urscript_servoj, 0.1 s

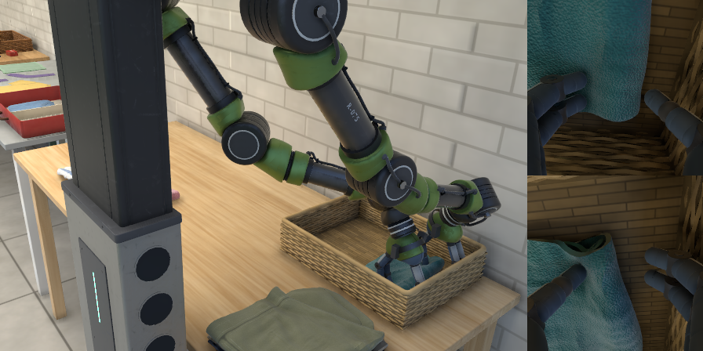R joints 7 29 45 40 -83 75, 616 -218 37, 0 0 -100, 0 -100 0, 54, tips 0 -36 146, 12 35 146, -12 35 147. L joints -44 27 50 36 -52 118, 459 -219 37, 0 0 -100, 0 -100 0, 53, tips 0 36 145, 12 -34 146, -12 -34 146. Torso joints 755. Base. Camera -437 -808 777, 58 71 -41, 78 -62 2
servoj([0.1252, 0.5123, 0.7918, 0.6987, -1.4421, 1.3021]) # right
rq_move(147) # right
set_thumb([0.000, -0.036, 0.146]) # right
set_index([0.012, 0.035, 0.146]) # right
set_middle([-0.012, 0.035, 0.147]) # right
servoj([-0.7742, 0.4670, 0.8659, 0.6233, -0.9023, 2.0573]) # left
rq_move(147) # left
set_thumb([0.000, 0.036, 0.145]) # left
set_index([0.012, -0.034, 0.146]) # left
set_middle([-0.012, -0.034, 0.146]) # left
set_torso([0.755])
set_base([0.000, 0.000, 0.0000])

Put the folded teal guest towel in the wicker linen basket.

servoj([0.1250, 0.5055, 0.8154, 0.6961, -1.4545, 1.3133]) # right
rq_move(148) # right
set_thumb([0.000, -0.035, 0.145]) # right
servoj([-0.7739, 0.4582, 0.8929, 0.6155, -0.9176, 2.0700]) # left
set_thumb([0.000, 0.036, 0.146]) # left
set_index([0.012, -0.034, 0.147]) # left
set_middle([-0.012, -0.035, 0.147]) # left
set_base([0.000, 0.000, -0.0002])
